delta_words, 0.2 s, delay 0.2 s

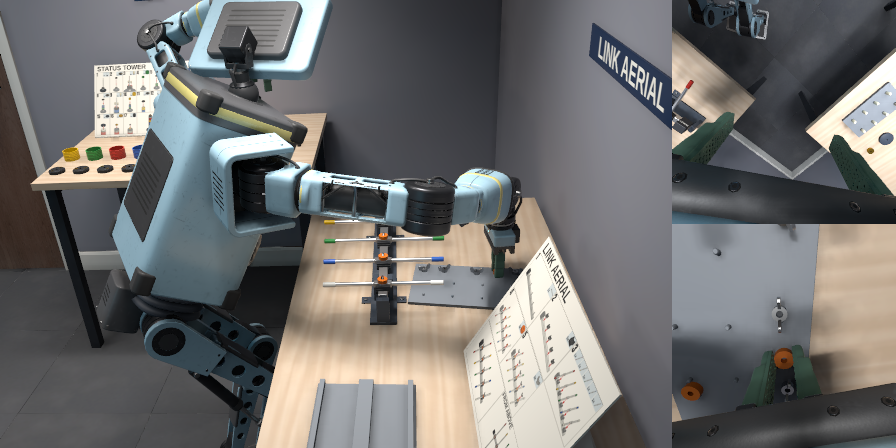R 328 847 1355, 0 100 0, -2 0 100, 20. L -252 491 1869, 0 100 0, -43 0 90, 110. Base. Camera 1628, -3 46 89, 100 7 0

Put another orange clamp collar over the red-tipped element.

R left 6 up 14 away 10 tipaway 0 close 20 L right 0 B500500500
